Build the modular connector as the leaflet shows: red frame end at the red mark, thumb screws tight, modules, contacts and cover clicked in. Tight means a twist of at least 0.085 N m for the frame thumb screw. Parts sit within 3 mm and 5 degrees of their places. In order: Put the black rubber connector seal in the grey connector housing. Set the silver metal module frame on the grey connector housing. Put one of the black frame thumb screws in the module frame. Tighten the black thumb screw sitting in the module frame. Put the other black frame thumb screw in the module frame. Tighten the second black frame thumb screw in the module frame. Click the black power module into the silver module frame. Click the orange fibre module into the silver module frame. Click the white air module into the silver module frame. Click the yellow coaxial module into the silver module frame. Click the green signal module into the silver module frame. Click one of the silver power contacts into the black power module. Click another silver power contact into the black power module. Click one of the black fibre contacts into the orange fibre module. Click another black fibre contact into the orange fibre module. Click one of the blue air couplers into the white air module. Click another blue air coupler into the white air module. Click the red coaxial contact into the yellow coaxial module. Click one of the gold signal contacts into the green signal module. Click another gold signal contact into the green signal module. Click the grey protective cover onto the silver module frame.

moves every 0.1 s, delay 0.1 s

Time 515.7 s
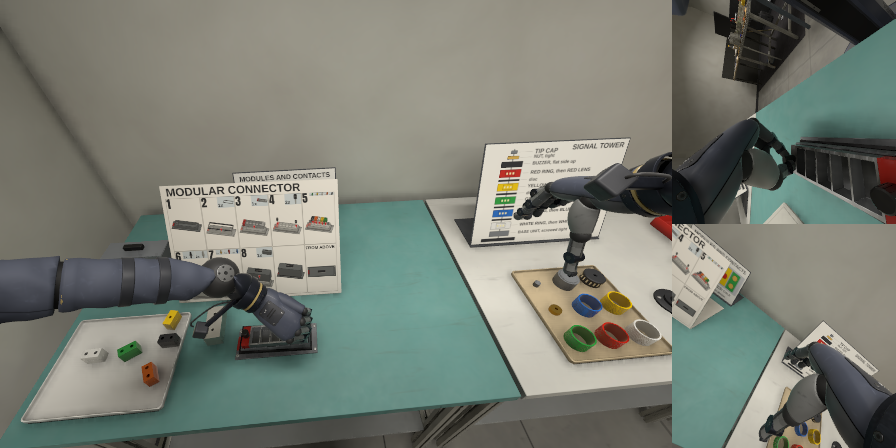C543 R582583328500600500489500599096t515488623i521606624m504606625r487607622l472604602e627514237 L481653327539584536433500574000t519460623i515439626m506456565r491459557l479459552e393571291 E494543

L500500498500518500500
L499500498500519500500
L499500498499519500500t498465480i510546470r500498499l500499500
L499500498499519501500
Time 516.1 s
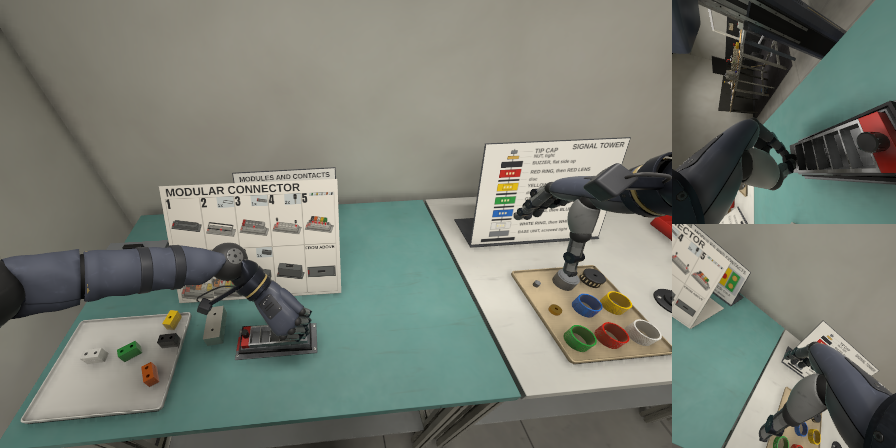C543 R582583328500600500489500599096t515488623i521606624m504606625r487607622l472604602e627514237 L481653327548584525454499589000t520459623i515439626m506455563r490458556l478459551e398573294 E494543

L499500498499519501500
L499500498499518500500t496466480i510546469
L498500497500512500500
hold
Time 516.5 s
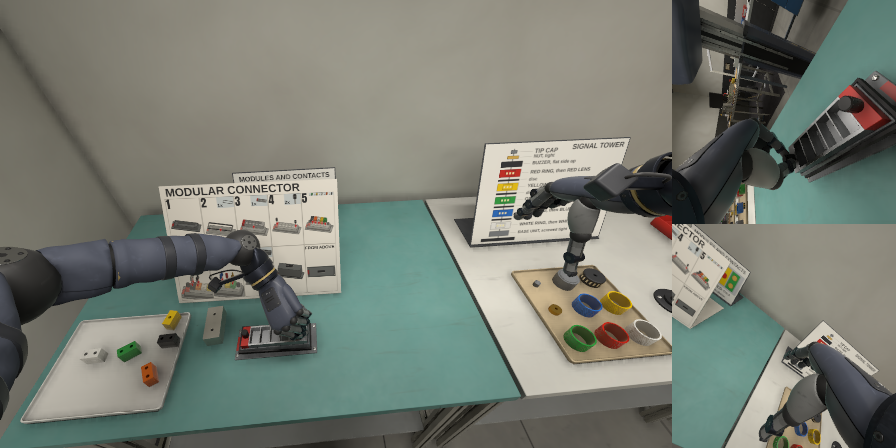C543 R582583328500600500489500599096t515488623i521606624m504606625r487607622l472604602e626514237 L481653327552584512478500598000t521459622i515439626m506455563r490457556l478458551e404574298 E494543

hold
L498500496499493500500t498474487i508538479
L498500495499486500500t498491497i502514496
L499500494499483500500t500501500i500499500
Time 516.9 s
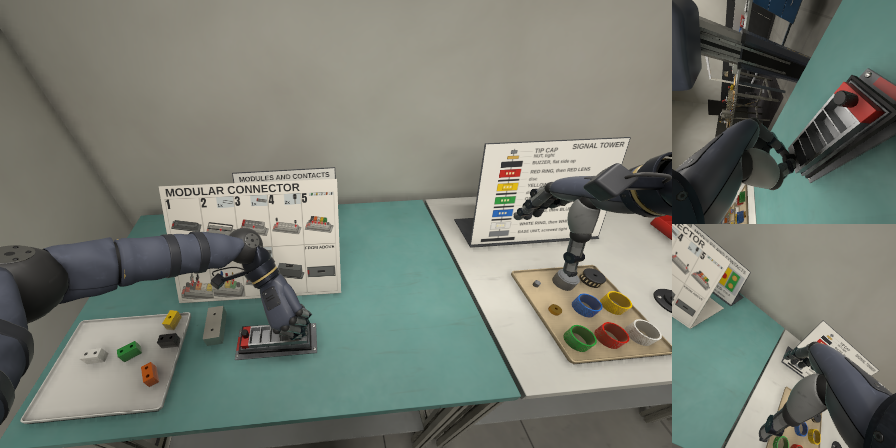C543 R582583328500600500489500599096t515488623i521606624m504606625r487607622l472604602e626514237 L481653327551584515473500596000t520460623i515439626m506455563r490457556l478458551e401574296 E494543

L499500495499481500500t501501499i500497500
L501500496500474500500t501501499i499496500e480492488
L502500496500467500500t501501499i499495500
L503500496500463500500t499509501i500495500m500502503r500502504l501502503
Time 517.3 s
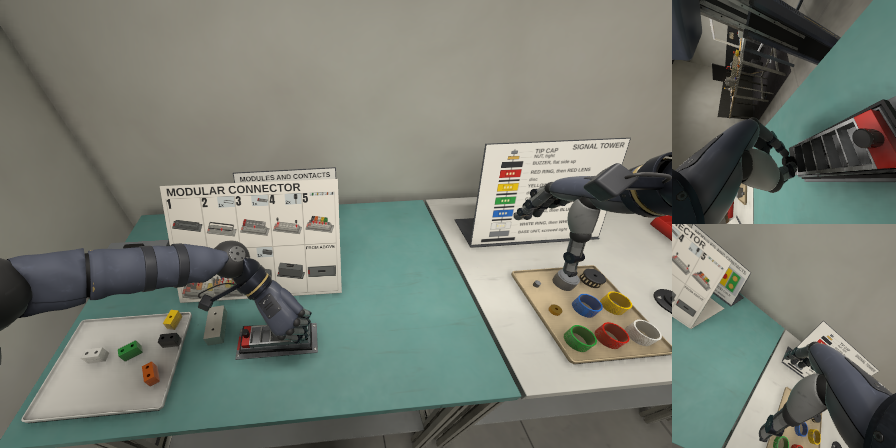C543 R582583328500600500489500599096t515488623i521606624m504606625r487607622l472604602e627514237 L481653326543585531443500582004t520464623i515435626m506455563r490457556l478458551e394571291 E494543

L504499497500463500500t496511501i500498499m500501503l500501503
L505499498500464499500t496508501m500501507r500502506l500501504
L505499498500466499500m500499505l500501502
L503498499500472499500m500500503r500500504l500500502e533456523
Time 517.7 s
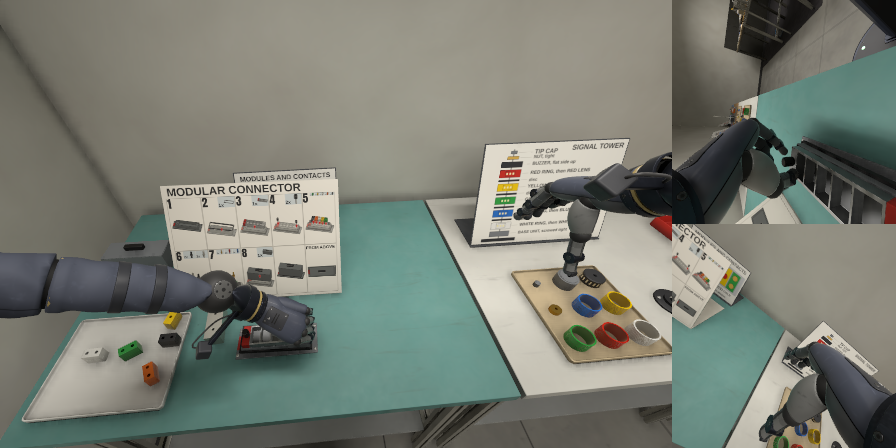C543 R582583328500600500489500599096t515488623i521606624m504606625r487607622l472604602e627514238 L482653326522585548409500541014t516474624i515432625m506457569r490459561l478459555e397557295 E494543

L500499500501480500500m500500502r500500502l501501504
L499501500501488501500m500500502r500500502l501501503
L499500500500494501500m500500502r500500502l501501503e508495504
L499499500500498500500m500500502
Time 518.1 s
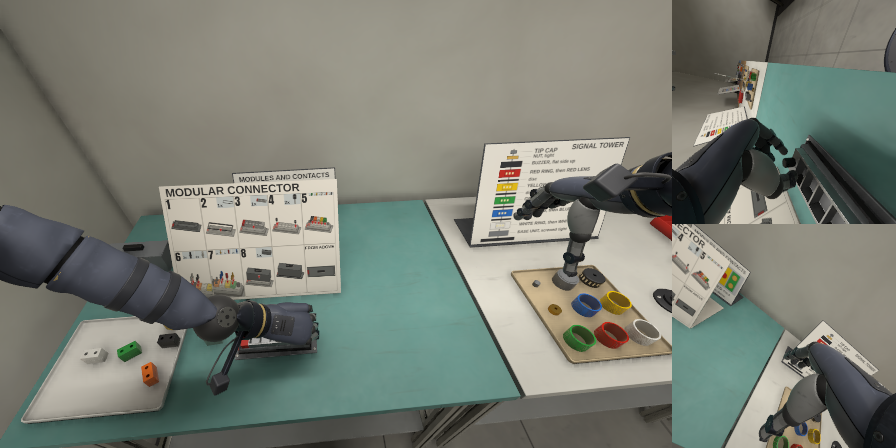C543 R582583328500600500489500599096t515488623i521606624m504606625r487607622l472604602e626514238 L482653326508585552401500516015t516474624i515432625m507456571r490459564l479461559e404549299 E494543

L500500500m500500502r500500501
L501500500m500500502
hold
hold
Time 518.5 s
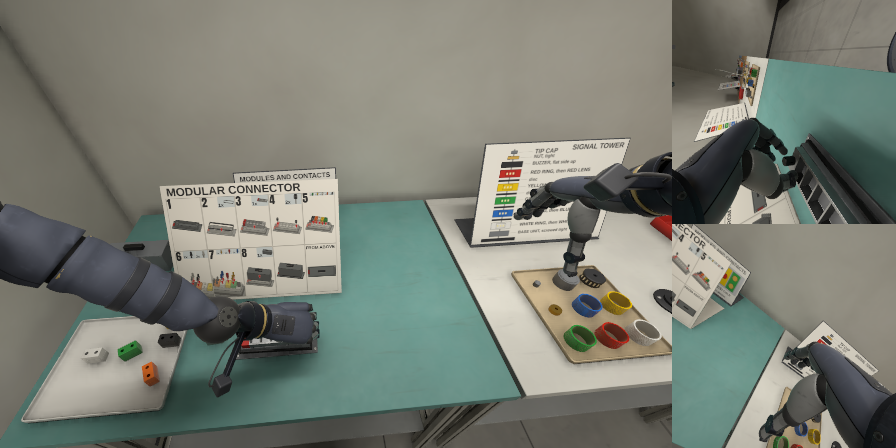C543 R582583328500600500489500599096t515488623i521606624m504606625r487607622l472604602e627514238 L482653326508585552401500515015t516474624i515432625m507457574r490459566l479461560e404550299 E494543

hold
hold
L500500499
hold
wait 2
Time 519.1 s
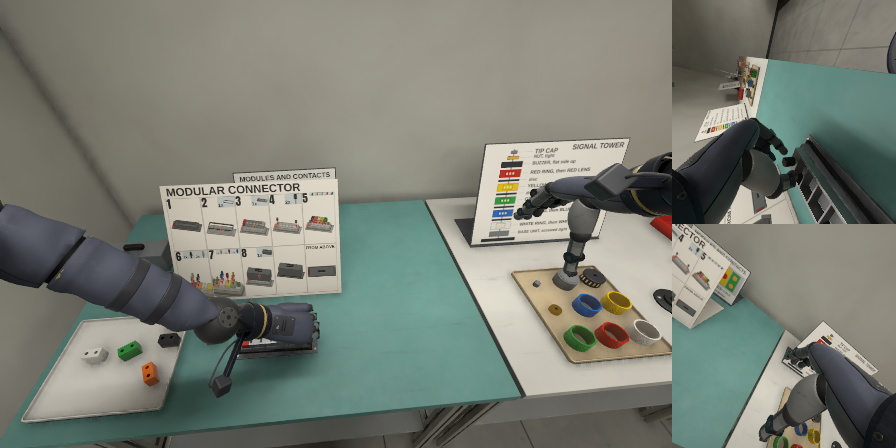C543 R582583328500600500489500599096t515488623i521606624m504606625r487607622l472604602e627514238 L482653326508585552401500515015t516474624i515432625m507457574r490459566l479461560e404550299 E494543

Lt499496500i500504500
hold
Li500504500
Lt500497500i500504500
Lt500497500i500504500
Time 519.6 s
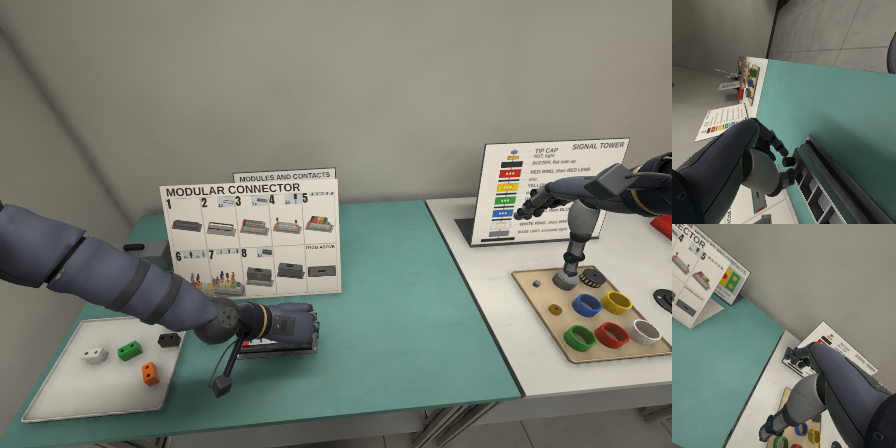C543 R582583328500600500489500599096t515488623i521606624m504606625r487607622l472604602e627514238 L482653326508585552401500515009t515470624i515436625m507457574r490459566l479461560e404550299 E494543

Lt500497500i500504500
Lt500497500i501505500
Lt500497500i500501500
Lt500496501i500499500
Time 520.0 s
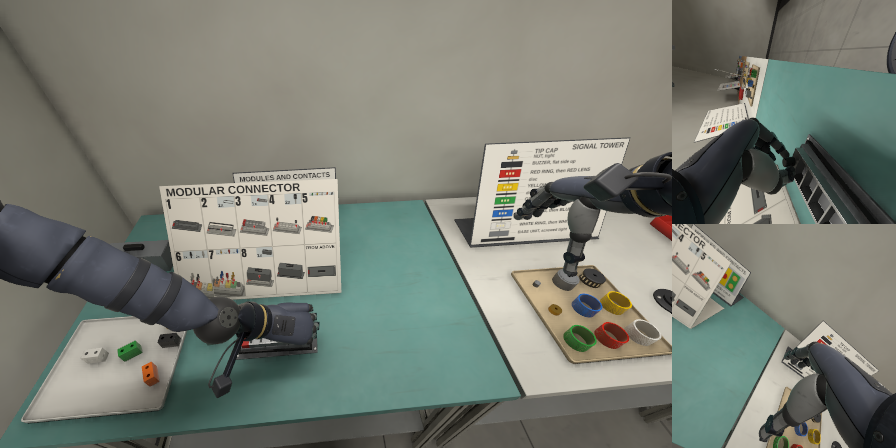C543 R582583328500600500489500599096t515488623i521606624m504606625r487607622l472604602e627514238 L482653326508585552401500515004t515467624i516440626m507457574r490459566l479461560e404550299 E494543

L499500500t500496499i501507498
Lt502479491i504524490m500500498r500500498l500500498
Lt505465481i508538479m500500497r500500497l500500497
Lt505461477i506542473m500500497r500500497
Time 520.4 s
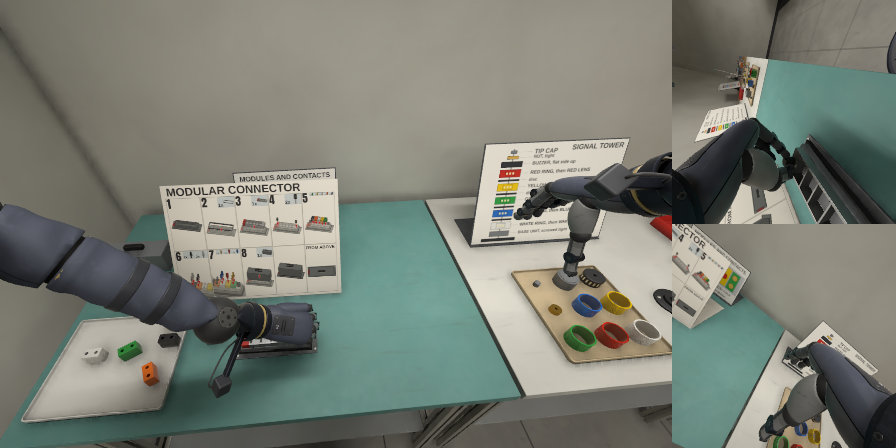C543 R582583328500600500489500599096t515488623i521606624m504606625r487607622l472604602e627514238 L482653326508585553401500515000t516464624i521442626m507457573r490459565l479461559e404550299 E494543

Lm500500497r500500497l501499497
Lt507461477m500500497r500500497
Lt508461477m500500497r500500497l501499498
L500498501500503500500m500500497r500500497l500500498
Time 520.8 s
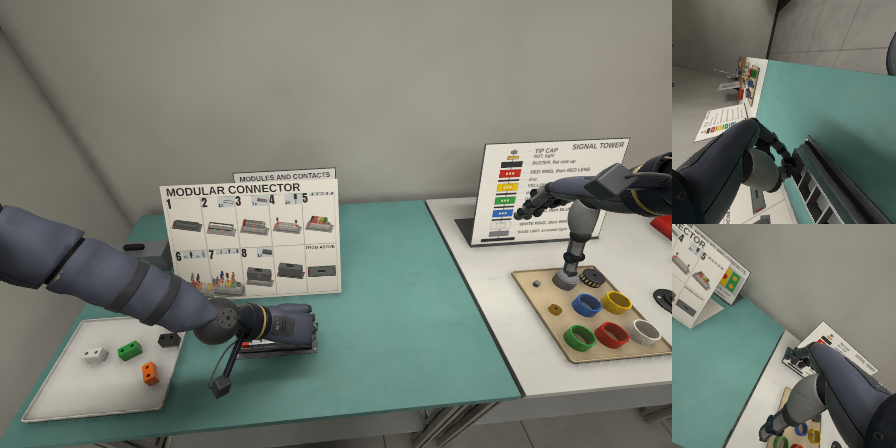C543 R582583328500600500489500599096t515488623i521606624m504606625r487607622l472604602e627514238 L482653325508585552401500515000t514463623i517442625m507456569r490459561l479460555e403550299 E494543

L500498501500510500500
L499499502501516500500t508461477m500500497r500499497l500500498
L499499501501519500500
L499499501500519500500m500500497l500499498
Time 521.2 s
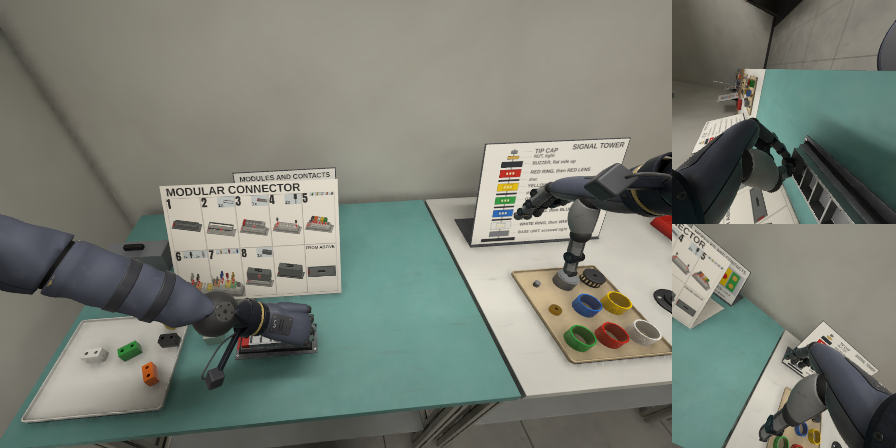C543 R582583328500600500489500599096t515488623i521606624m504606625r487607622l472604602e627514238 L482653325517585550405500531000t516463623i517442625m507456565r490459558l479460553e396556295 E494543

L499499501500519500500
L499499501500518500500t505466481i508538477m500499498r499499499l500499499
L499500501500518500500t504463478i509542473
L499500501500519500500r499499499
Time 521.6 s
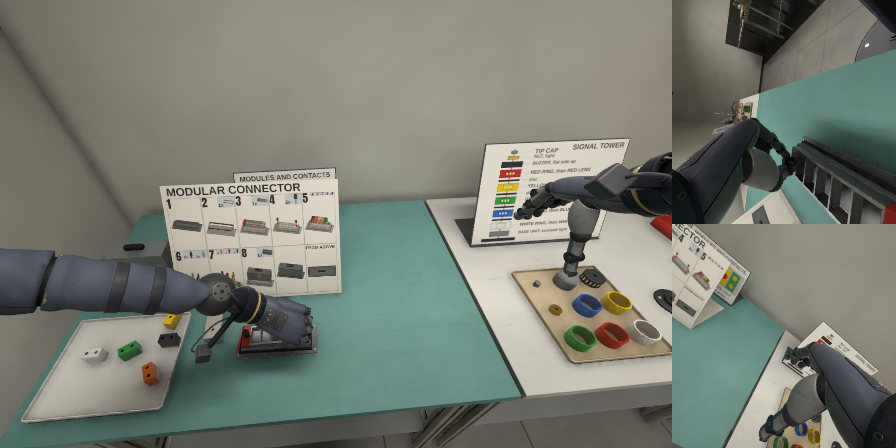C543 R582583328500600500489500599096t515488623i521606624m504606625r487607622l472604602e627514237 L481653326529585544417500555000t518462623i516441626m507456563r490458556l478459551e392566290 E494543

L499499501500519499500t502464479i510543472
L499499500500518499500t501468482i510542474
L500500500500518500500i510542473r500499500
L500500501500519500500t501466480i510543471
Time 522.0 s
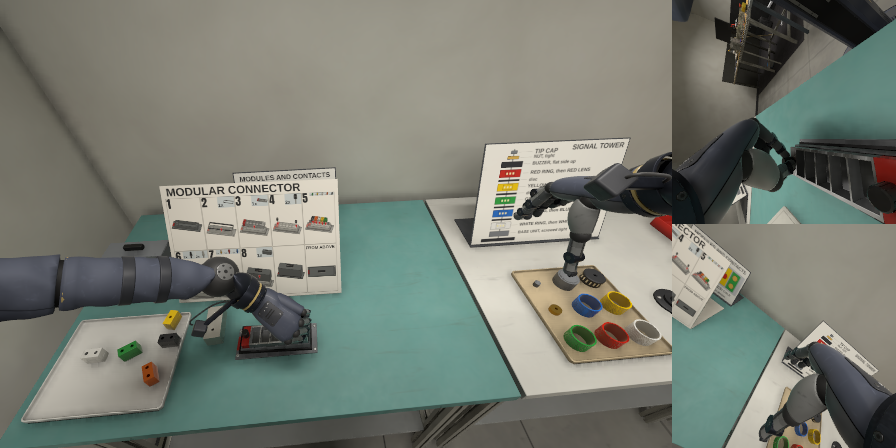C543 R582583328500600500489500599096t515488623i521606624m504606625r487607622l472604602e627514237 L481653326540584535435500576000t519460622i516441626m507455562r489458556l478459551e393570291 E494543

L500500501500519500500t499470484i509540476
L500500501500518500500
L500500501499518501500i509540475
L500500501499518501500t499467481i510543471
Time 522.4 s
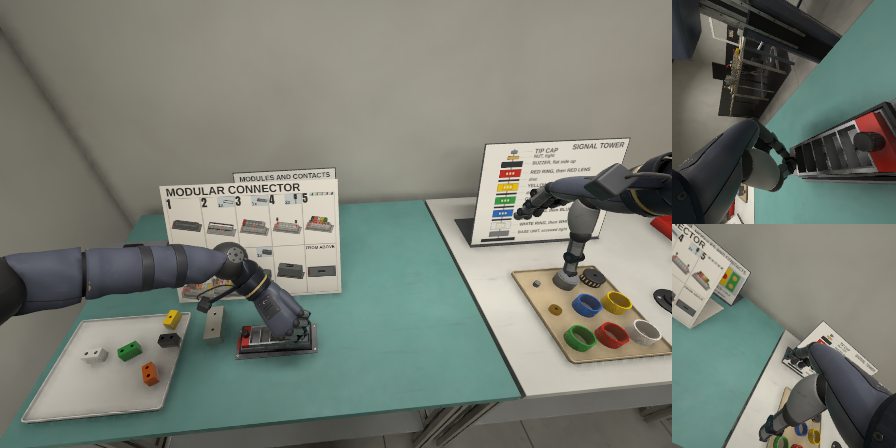C543 R582583328500600500489500599096t515488623i521606624m504606625r487607622l472604602e627514237 L481653326549584523458500591000t521460622i516441626m507455562r490457556l478459551e399572295 E494543

L500500501500518500500t498467481
L502500502500515500500t499466480
L502500502500508500500t498466481i509541473
R501500500 Lt502466479i508537476
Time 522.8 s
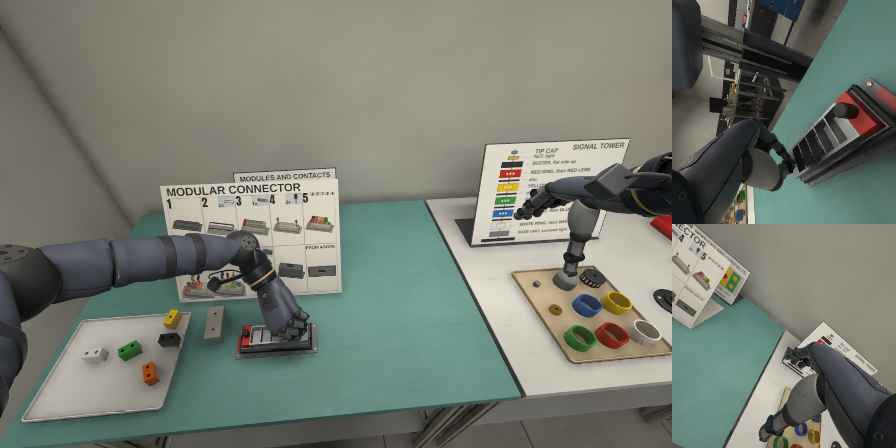C543 R582583328500600500489500599096t515488623i521606624m504606625r487607622l472604602e627514238 L480653326552585510480501598000t519458622i517446624m507455562r490457556l478459551e405573298 E494543

hold
hold
L504500501501492500500t501469482i507534478m500500501
L504500501501484500500t498483492i503518490m500499503r500501502l501501502
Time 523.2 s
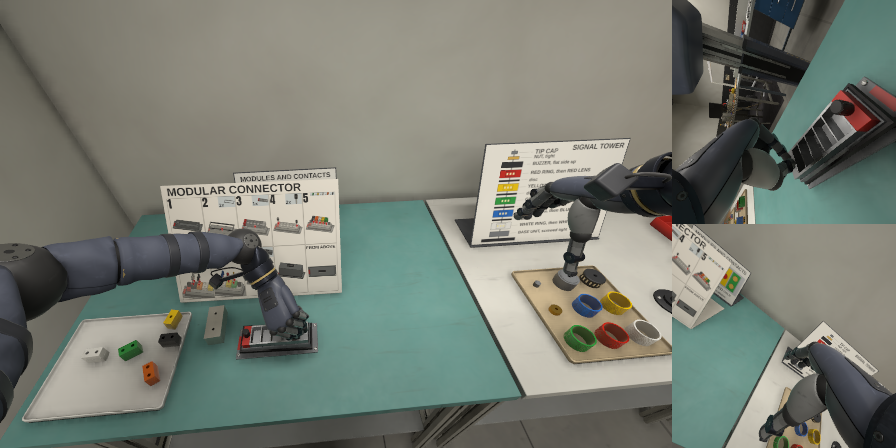C543 R582582328500600500489500599096t515488623i521606624m504606625r487607622l472604602e627514238 L480653326552585510480501598000t520458622i517447624m507455562r490457556l478459551e404573298 E494543

L504500501500481500500t496506501i499496500m499501509r500502506l501502506
L504500501500480500500t495516503i497486502m499501506r500502509l500501505
L505500500501473500500t494517503i497484502m500500506l500501503e480491488
L505500500501466500500t495515501i497486501m500500502r500501503l500500502
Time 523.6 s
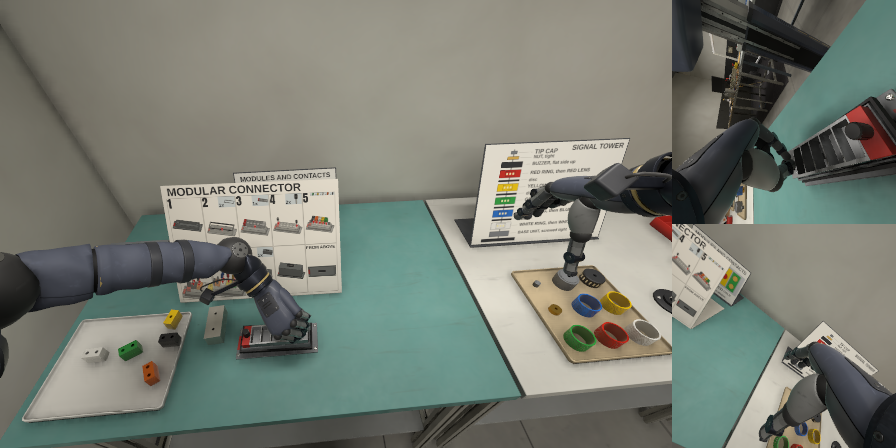C543 R582582328500600500489500599096t515488623i521606624m504606625r487607622l472604602e627514238 L481653326547585525453500588006t517468624i516438625m506456570r490459564l478460556e396571294 E494543

L502500497500464500500t499504500i499496500m500500502r500500502
L502500496500463500500t501499500i500501500m500500502r500500501l500500502
L503499497500463499500
L505499498500465499500m500500502
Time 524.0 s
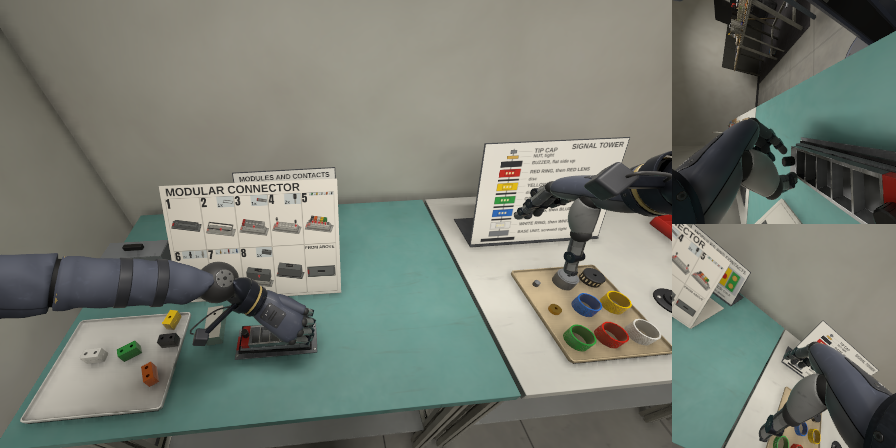C543 R582582328500600500489500599096t515488623i521606624m504606625r487607622l472604602e627514238 L482653326527585545415499552017t515475625i515431626m506456573r490460566l478461558e393562292 E494543

L503499499500472499500i500501500l501500501
L500499500500480500500i500501500e527474515
L499500500501489501500
L498500500501495501500e506497503
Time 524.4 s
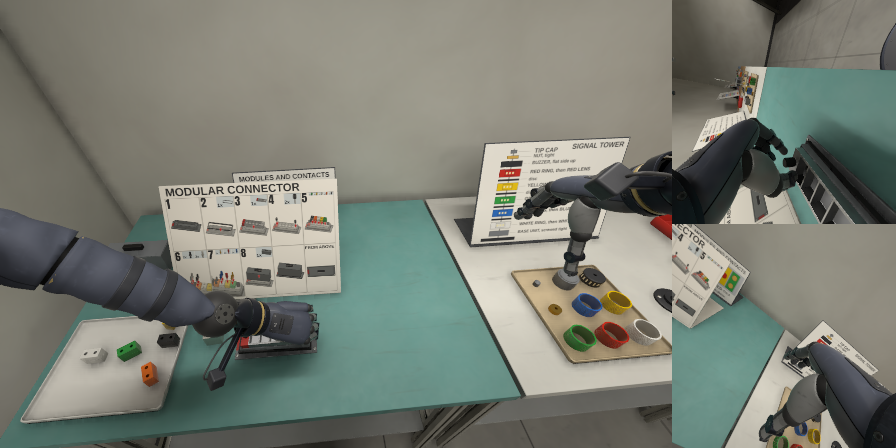C543 R582583328500600500489500599096t515488623i521606624m504606625r487607622l472604602e626514237 L481653326510585552402500518015t515474625i515432626m506456574r490460566l479461559e403549299 E494543

L499500499500498500500
hold
hold
hold
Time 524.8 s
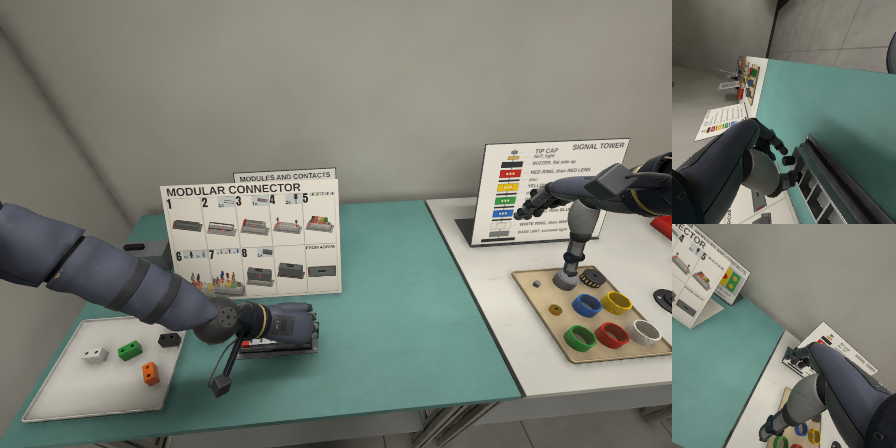C543 R582583328500600500489500599096t515488623i521606624m504606625r487607622l472604602e627514238 L482653326508585552401500515015t515474625i515432626m506456574r490460566l479461559e404549299 E494543

L501500500t500495500i500505500
L501500500t500494500i500506500
L501500500t500494500i500506500
Lt500495500i501506500
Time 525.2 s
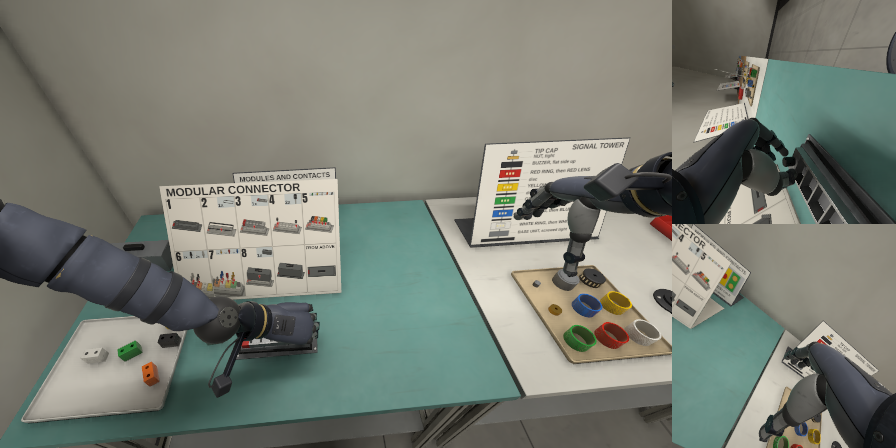C543 R582583328500600500489500599096t515488623i521606624m504606625r487607622l472604602e627514238 L482653326508585552401500515008t515469625i515437626m506456574r490460566l479461559e404549299 E494543

Lt500495500i501506500
L500500500500501500500t500495500i501506500
L500500500500508500500t500491497i501510497m500500499r500500499
L499500500500515500500t503474489i505525488m500500497r500500497l500500498
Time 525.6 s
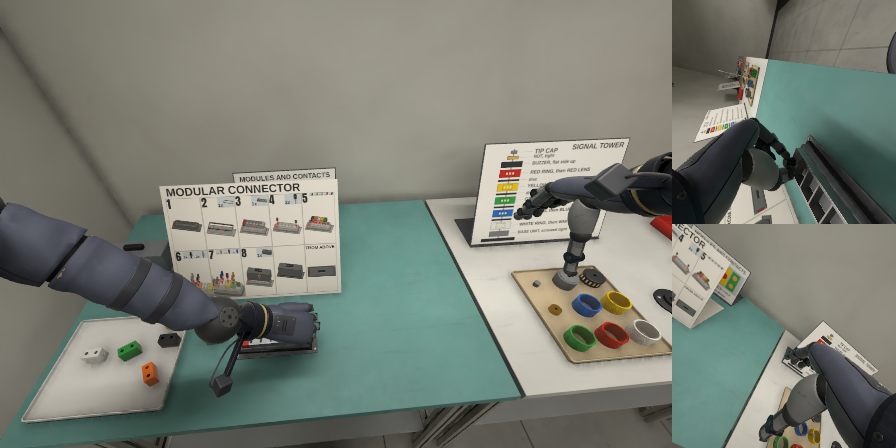C543 R582583328500600500489500599096t515488623i521606624m504606625r487607622l472604602e627514238 L482653326509585552401500517003t515467625i516441627m506456574r490460566l479461559e403550299 E494543

L498500500500518500500t505459477i508537476
L498500500500518500500t506456474i509539473m500500497r500500497l501500497
L498500499500518500500t504461478i508537477m500500497r500500497
L498500499500518500500t504461478i509538476m500500497r500500497l501499498
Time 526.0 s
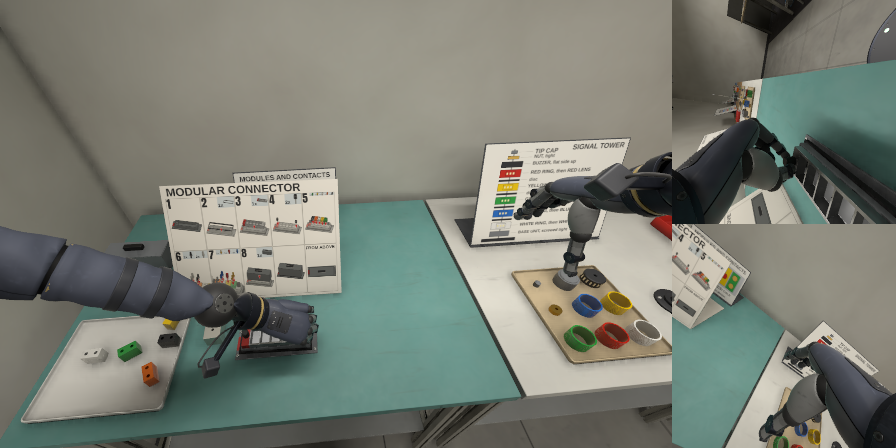C543 R582583328500600500489500599096t515488623i521606624m504606625r487607622l472604602e627514237 L482653326522585549409499541000t517463624i516442625m506456571r490460563l479461557e394560293 E494543

L498500499499519500500t503461477i509541473m500500497r500500497l500500498
L498500499499519500500m500500497l500500498
L499500499500518499500i510542472m500500497r500499497l500500498
L499500499500518499500t501463478m500500497l500499498
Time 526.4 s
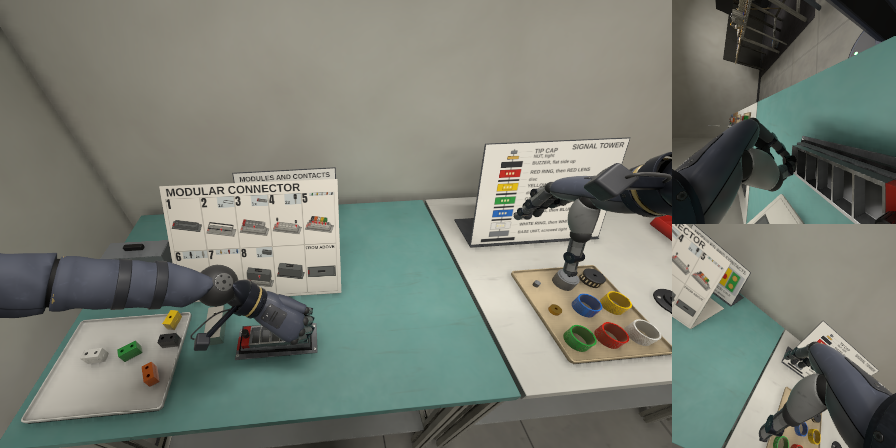C543 R582583328500600500489500599096t515488623i521606624m504606625r487607622l472604602e627514237 L481653326534585541424500564000t519461623i516440626m507456567r490460560l479460554e392568290 E494543

L499500498499519500500
L499500498499519501500t499465480i510544471m500500497r500499498l500499498
L499500498499519500500
L499500497500519500500
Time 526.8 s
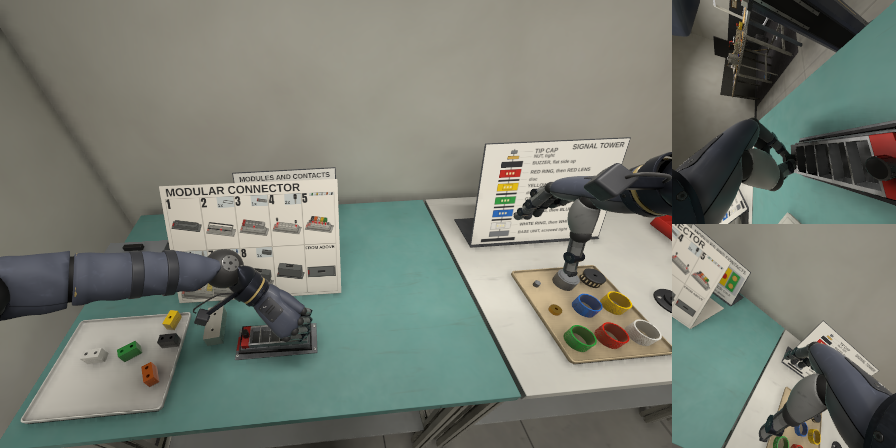C543 R582583328500600500489500599096t515488623i521606624m504606625r487607622l472604602e626514237 L481653327544585530443500582000t521460622i515439626m507456564r490458557l478459551e396572293 E494543

L499500497500519500500t496467481m500499499r499499499l500499500
L498500497499519501500
L498501497499519501500t493469482
L498501497499518501500
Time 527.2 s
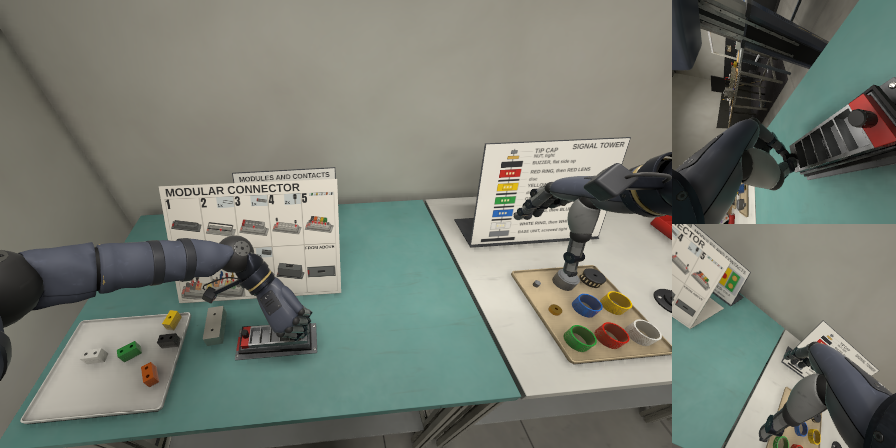C543 R582583328500600500489500599096t515488623i521606624m504606625r487607622l472604602e626514237 L481653327550584518467499594000t523458622i515439626m507455562r490458556l478458551e402573297 E494543

L497500496499512500500
Lt491470483i510545470r500499500
hold
hold
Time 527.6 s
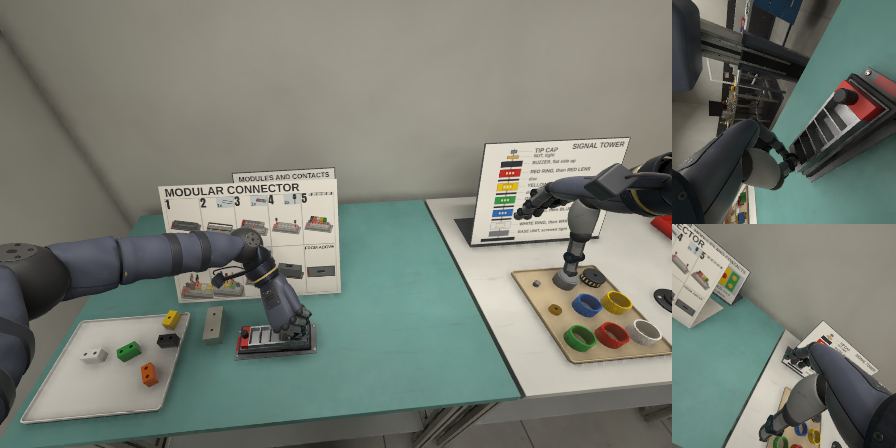C543 R582583328500600500489500599096t515488623i521606624m504606625r487607622l472604602e626514237 L481653327553584511479500598000t524458621i515439626m507455562r490457556l478458551e405573298 E494543

Lt496484493i505526489
L500497498t503499499i500499500r500501500
L499487497499499502500t503499499i500497500
L497477496497496503500t502500499i500496500
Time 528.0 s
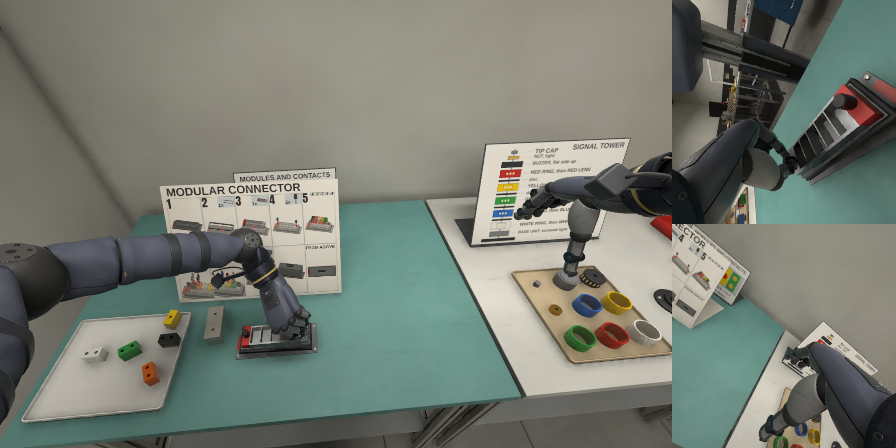C543 R582583328500600500489500599096t515488623i521606624m504606625r487607622l472604602e627514237 L481652326552585510480500598000t523461623i515439626m507455562r490458556l478458551e404572298 E494543

L494479494494491504500t500502499i499495500
L491487493492488506500t497511501i499491500m500500502r500501502l500501501
L490492493491486507500t494520503i499486500m500501507r500501506l501503503e490487496
L489494493491485508500t493518503i500490500m500501505r500501506l500501503
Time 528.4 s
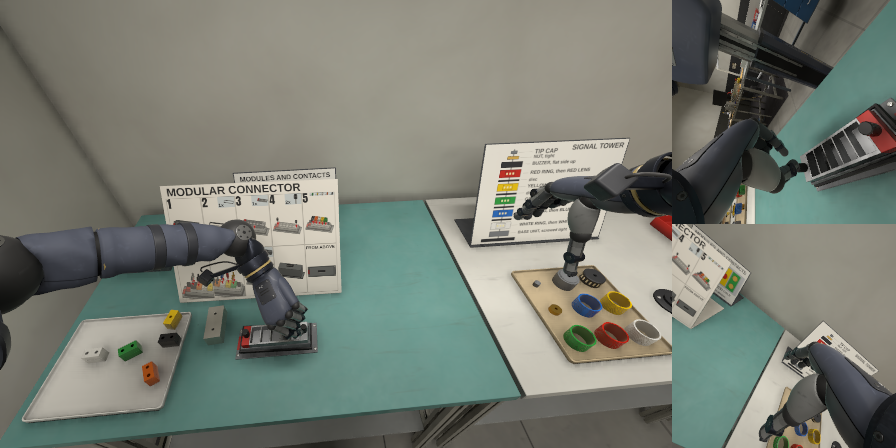C543 R582583328500600500489500599096t515488623i521606624m504606625r487607622l472604602e627515238 L478644324544589509466507594009t522467622i515431626m507455564r490459557l478459552e400566297 E494543

L489495492491484508500t495512501m500501508r500501503l501501505
L489495491492484507500t497505500r500500502
L489495491493484507500m499500505r500500502l501501504
L489495492493484508500t499501500r500500502
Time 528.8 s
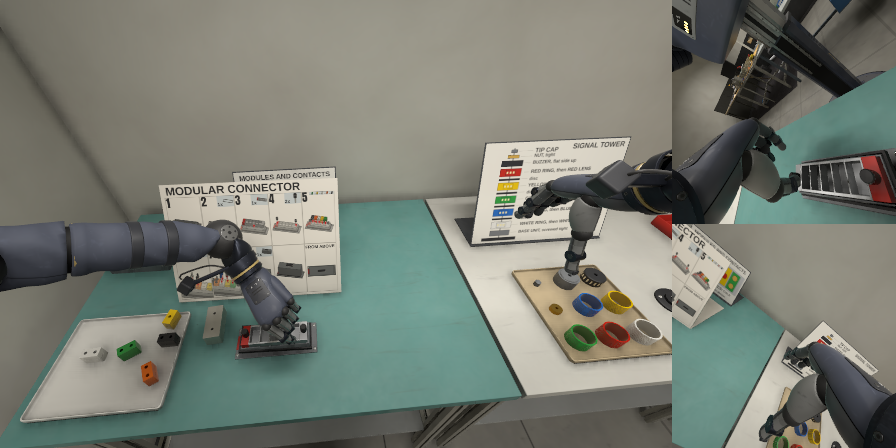C543 R582582328500600500489500599096t515488623i521606624m504606625r487607622l472604602e627514237 L473642321533594507447513584027t516482624i515423626m507456572r490460562l479460557e396562294 E494543

L490495492494484508500m500500501r500500502
L490495492494484508500r500500502l500500501
L489495492495484508500
L489495492496484508500
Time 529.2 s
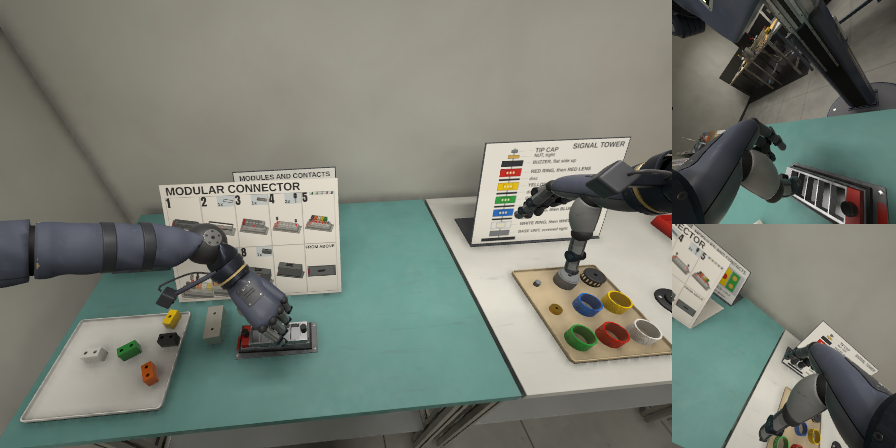C543 R582582328500600500489500599096t515488623i521606624m504606625r487607622l472604602e627514237 L468640316519598504425512564029t516483624i515423626m506456574r490460566l479461559e390555290 E494543

L489495492496484508500
L489495492496484508500
L490496492497484508500e491488490
L491496492498485508500e490491489
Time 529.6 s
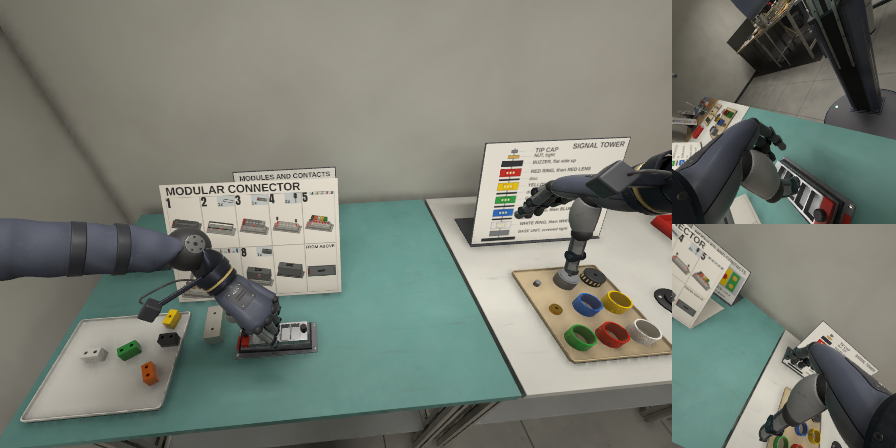C543 R582582328500600500489500599096t515488623i521606624m504606625r487607622l472604602e627514237 L462638313506600501410505544029t516483624i515423626m506456574r490460566l479461560e386548286 E494543

L494497495499490505500e494496493
hold
hold
hold
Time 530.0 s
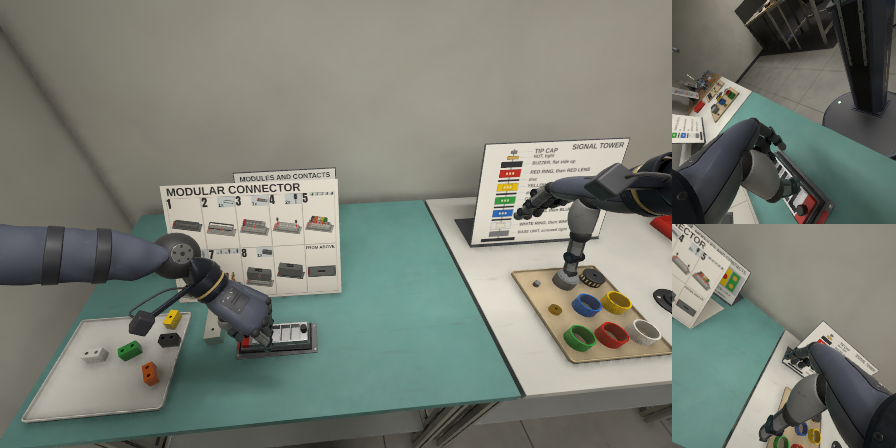C543 R582583328500600500489500599096t515488623i521606624m504606625r487607622l472604602e627514238 L460638311500600500405500533029t516483624i515423626m506456574r490460566l479461560e384548284 E494543

hold
hold
L502499500500500499500
L508498500501499496500
L517496500501498492500
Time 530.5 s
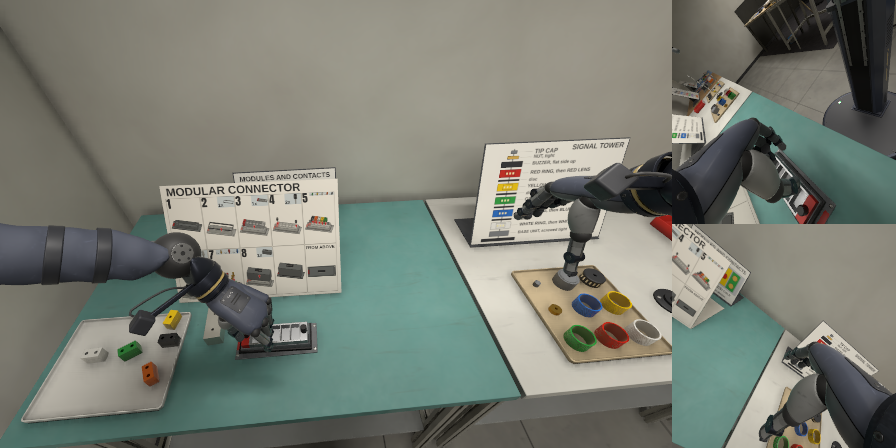C543 R582583328500600500489500599096t515488623i521606624m504606625r487607622l472604602e627514238 L461637311501600500405501533029t516483624i515423626m506456574r490460566l479461560e384548284 E494543

L525494501501497488500
L531490502502495484500
L536486504503493481500
L538481507504490479500e495522495
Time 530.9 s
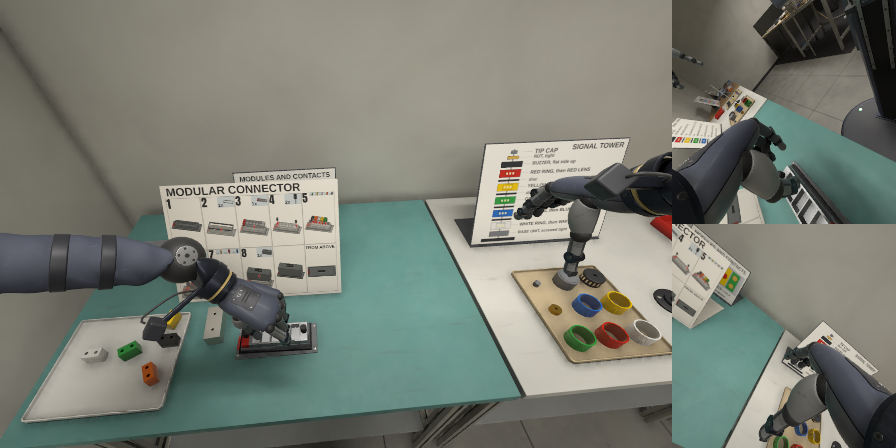C543 R582583328500600500489500599096t515488623i521606624m504606625r487607622l472604602e627514237 L473634312521598504406519527029t516483624i515423626m506456574r490460566l479461560e383556283 E494543

L537476511504487477500e494523493
L534472516504484477500
L527470521504481477500
L517469526503477478500
